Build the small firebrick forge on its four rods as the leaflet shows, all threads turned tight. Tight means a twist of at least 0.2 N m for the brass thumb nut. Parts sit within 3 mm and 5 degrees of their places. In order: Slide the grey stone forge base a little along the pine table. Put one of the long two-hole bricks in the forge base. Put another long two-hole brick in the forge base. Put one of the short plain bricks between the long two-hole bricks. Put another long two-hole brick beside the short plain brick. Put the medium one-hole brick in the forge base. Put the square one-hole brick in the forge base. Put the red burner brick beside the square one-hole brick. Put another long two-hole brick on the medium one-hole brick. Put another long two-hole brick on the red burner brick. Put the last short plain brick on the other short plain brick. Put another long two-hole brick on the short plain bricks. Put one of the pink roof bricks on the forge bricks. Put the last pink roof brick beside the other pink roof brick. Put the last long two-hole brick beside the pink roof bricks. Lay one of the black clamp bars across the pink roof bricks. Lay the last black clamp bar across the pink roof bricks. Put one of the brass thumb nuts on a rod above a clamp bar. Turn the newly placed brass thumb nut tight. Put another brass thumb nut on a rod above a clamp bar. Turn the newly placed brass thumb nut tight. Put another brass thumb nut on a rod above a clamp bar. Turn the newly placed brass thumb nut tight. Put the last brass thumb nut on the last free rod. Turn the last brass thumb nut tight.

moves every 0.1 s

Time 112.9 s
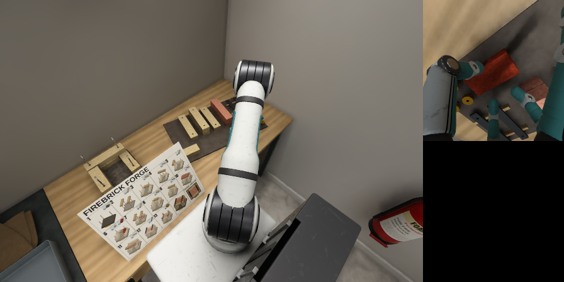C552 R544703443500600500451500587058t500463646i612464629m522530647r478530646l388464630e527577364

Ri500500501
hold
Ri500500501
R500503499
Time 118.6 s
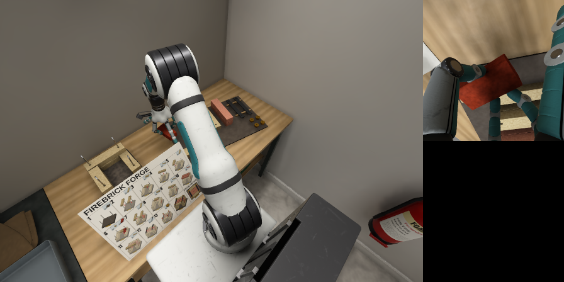C552 R436685414501600500561499579045t500469646i610464632m516526646r485525645l393465634e477558346

R452494471500506501500
R453493470500504501500
R454493470500504500500
R454493469499504500500
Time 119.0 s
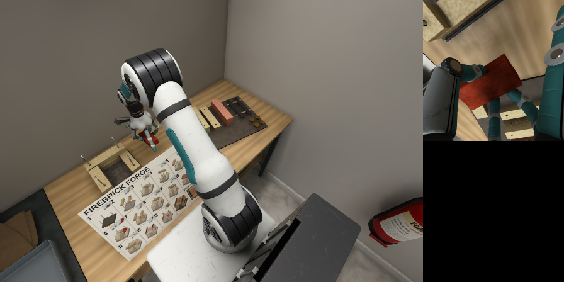C552 R415682401501600501566499575045t500469646i610464632m516526646r485525645l393465634e468558339

R454494469499503501500
R454495470500503501500
R455500470500504500500
R458506472500504500500
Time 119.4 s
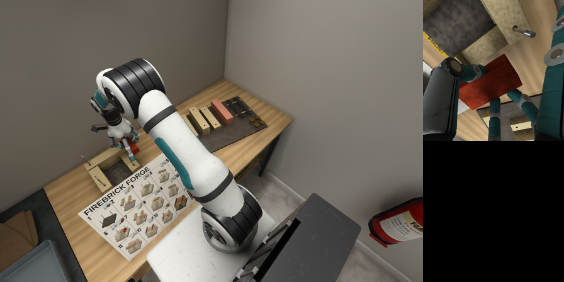C552 R395682389501600500570499571045t500468646i610464632m516526646r485525645l393465634e459560333

R472515481
R487521491
R498516498
hold
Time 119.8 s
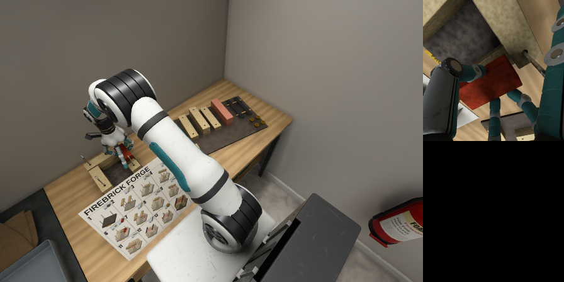C552 R389689385501600500571499570045t500468646i610464632m516526646r485525645l393465634e453566333

R502499500500500501500
hold
hold
R501501501500499500500
